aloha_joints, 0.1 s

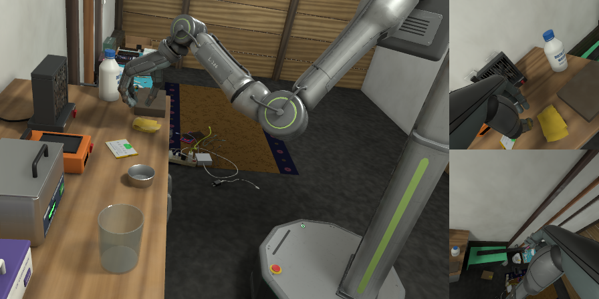R joints 132 14 22 15 -114 20, 674 -22 1725, 0 0 -100, 100 0 0, 114, tips 18 -13 147, 25 124 148, 5 125 149, -15 125 145, -33 123 122. L joints 15 30 101 11 -83 34, 636 470 899, 0 0 -100, -90 -44 0, 21, tips 18 -36 148, 25 -75 149, 5 -75 149, -15 -76 145, -32 -79 130. Torso joints 841. Camera -11 1275 1365, 36 -79 -50, -85 -49 17
[0.263, 0.527, 1.767, 0.197, -1.453, 0.589, 0.18, 0.018, -0.036, 0.148, 0.025, -0.075, 0.149, 0.005, -0.075, 0.149, -0.015, -0.076, 0.145, -0.032, -0.079, 0.130, 2.304, 0.245, 0.386, 0.264, -1.994, 0.353, 1.00, 0.018, -0.013, 0.147, 0.025, 0.124, 0.148, 0.005, 0.125, 0.149, -0.015, 0.125, 0.145, -0.033, 0.123, 0.122, 0.841]

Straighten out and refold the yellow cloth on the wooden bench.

[0.275, 0.511, 1.734, 0.190, -1.441, 0.579, 0.17, 0.018, -0.037, 0.148, 0.025, -0.074, 0.149, 0.005, -0.075, 0.149, -0.015, -0.075, 0.145, -0.033, -0.078, 0.130, 2.305, 0.244, 0.384, 0.264, -1.993, 0.352, 1.00, 0.018, -0.013, 0.147, 0.025, 0.124, 0.148, 0.005, 0.125, 0.149, -0.015, 0.125, 0.145, -0.033, 0.123, 0.122, 0.841]
